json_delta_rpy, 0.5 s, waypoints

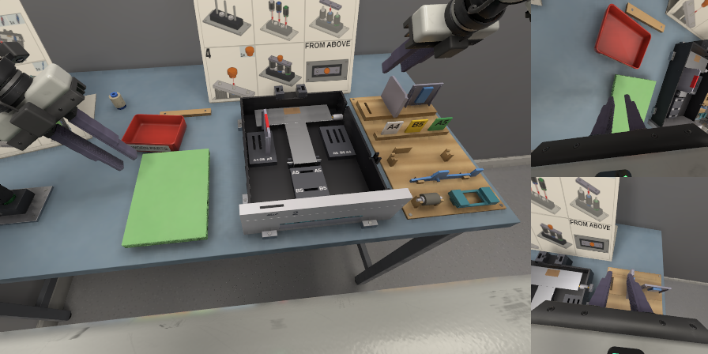R 620 -355 141, 57 1 -82, 2 -100 -1, 34. L 454 241 84, 1 -43 -90, 35 -84 40, 24. Base. Head -6 56. Camera 141 -7 444, 56 -5 -83, -10 -100 0

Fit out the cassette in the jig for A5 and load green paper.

{"right": {"position": {"x": 10.7, "y": -42.2, "z": -26.7}, "rotation": {"roll": -0.2, "pitch": -0.2, "yaw": -0.2}}, "left": {"position": {"x": 0.1, "y": 0.3, "z": 0.1}}}
